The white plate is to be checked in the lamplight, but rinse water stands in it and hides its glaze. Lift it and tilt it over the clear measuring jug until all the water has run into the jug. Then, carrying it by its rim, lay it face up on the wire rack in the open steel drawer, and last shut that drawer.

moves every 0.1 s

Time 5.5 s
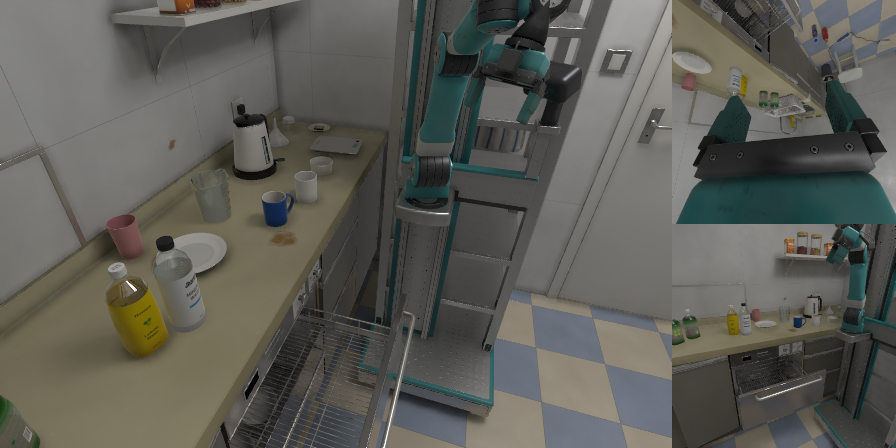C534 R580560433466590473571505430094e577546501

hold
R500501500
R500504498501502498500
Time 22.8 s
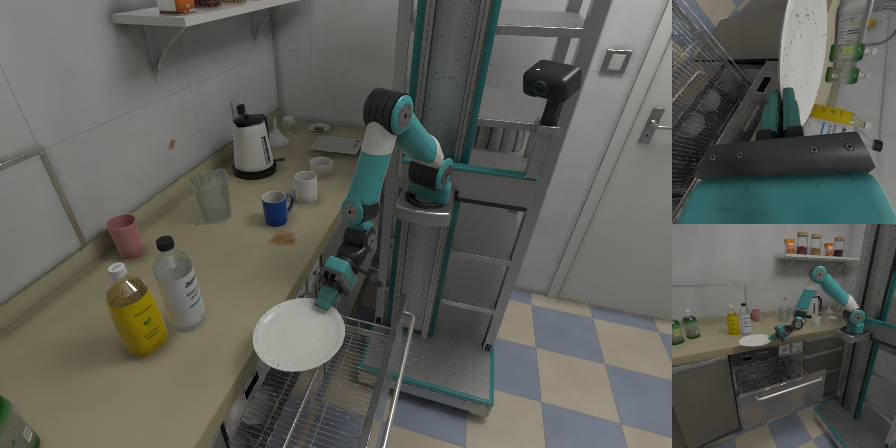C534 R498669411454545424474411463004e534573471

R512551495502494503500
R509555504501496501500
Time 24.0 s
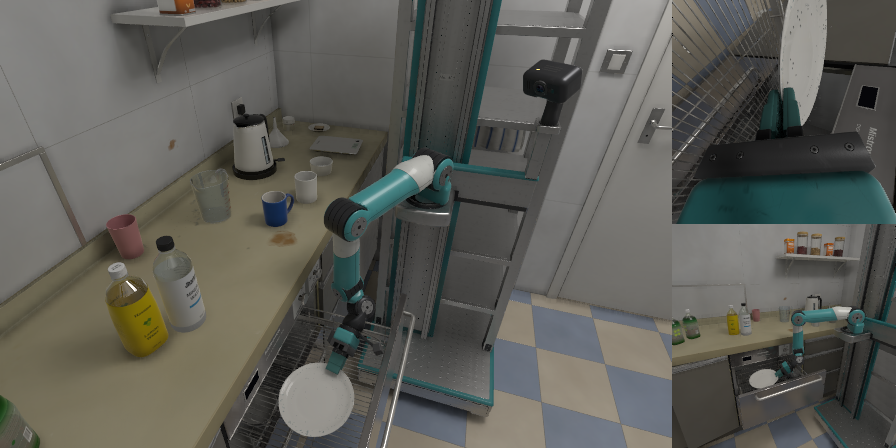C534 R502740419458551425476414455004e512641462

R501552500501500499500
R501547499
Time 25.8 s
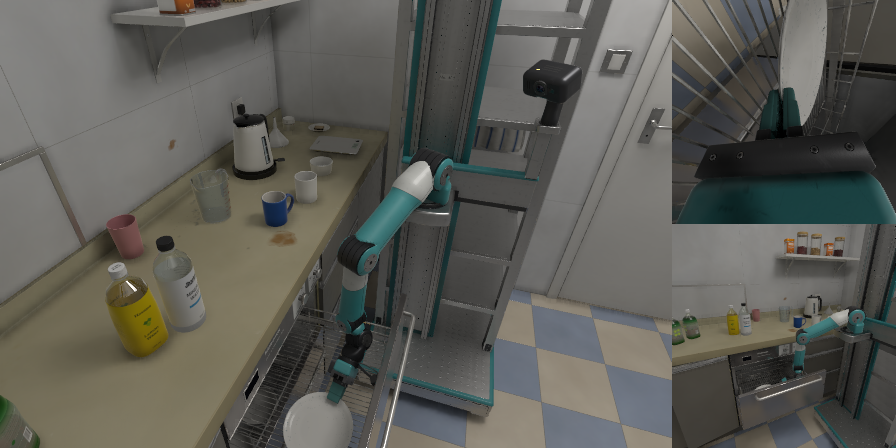C534 R502774419459553426474415453004e521671465

R500507500
R500505501499500500500
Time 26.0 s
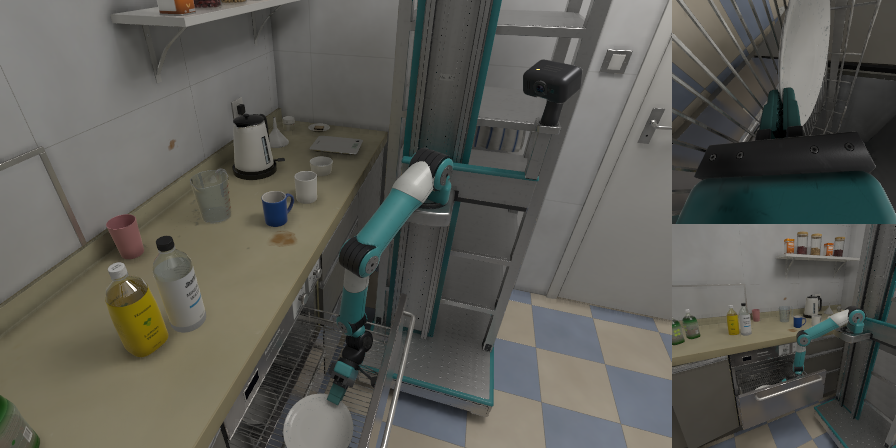C534 R502775419458552426475415454004e522673466

R500503500
hold
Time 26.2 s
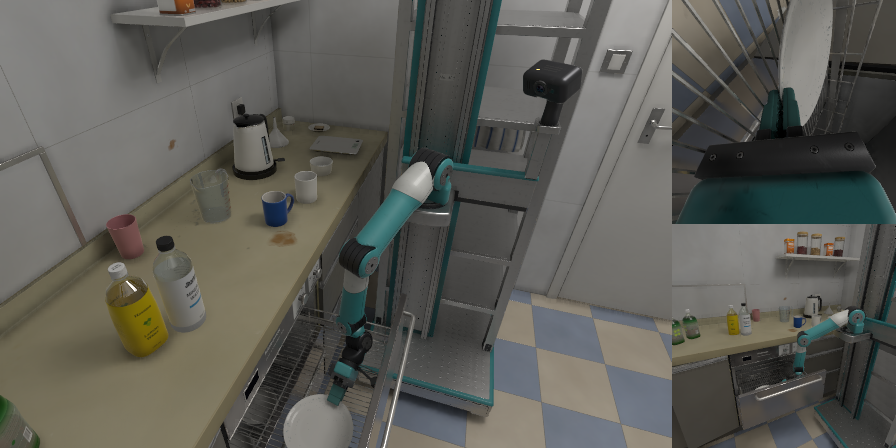C534 R502776419458552425475414455004e522674467

hold
hold
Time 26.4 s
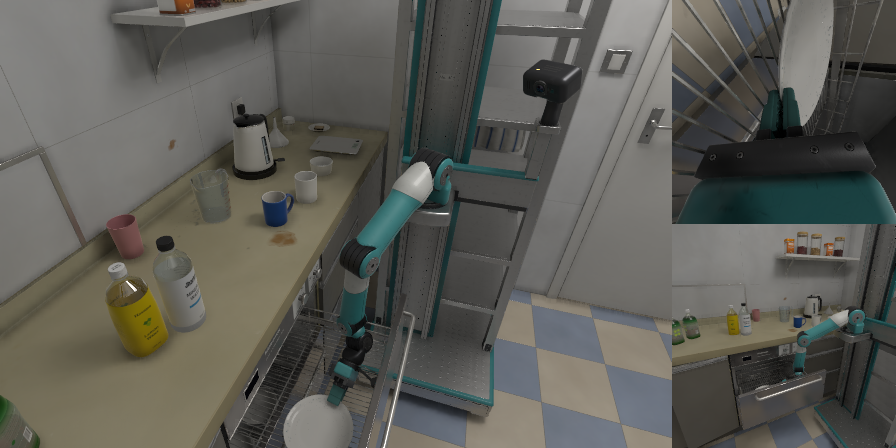C534 R502776419458552425475414455004e522674466

R500501500501500499510
R500501500501500499507
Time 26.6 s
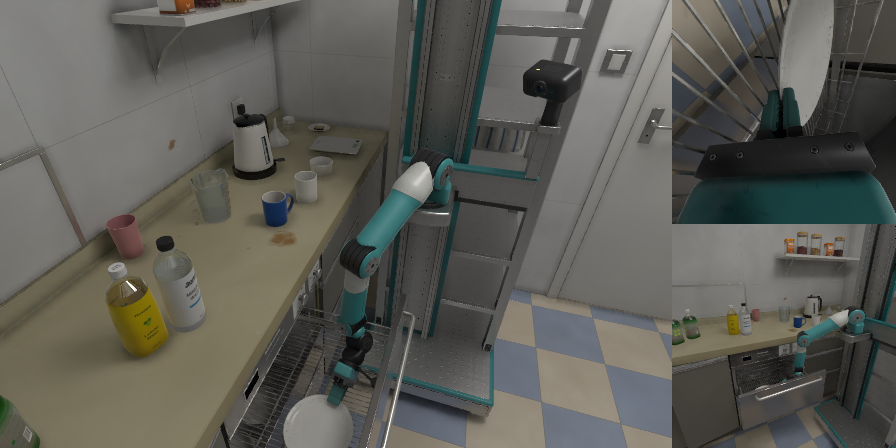C534 R502776419458552426474415454005e522674466

R500500500
hold
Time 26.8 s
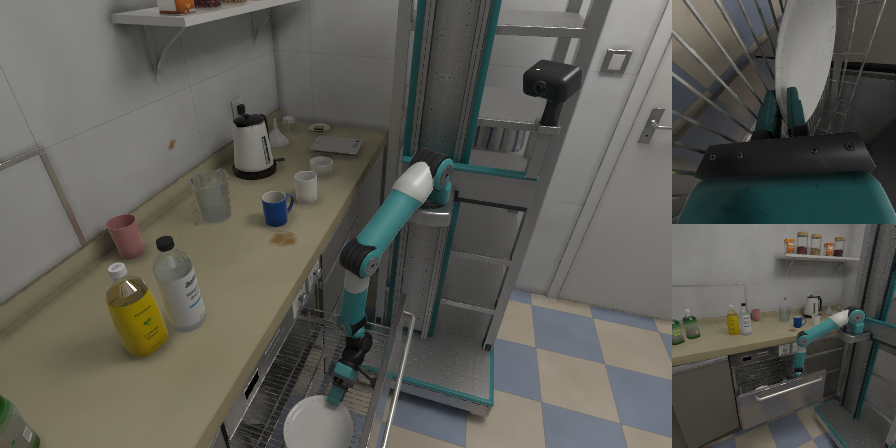C534 R502776419459553426474415454011e522674466

R500499500500500500506
hold
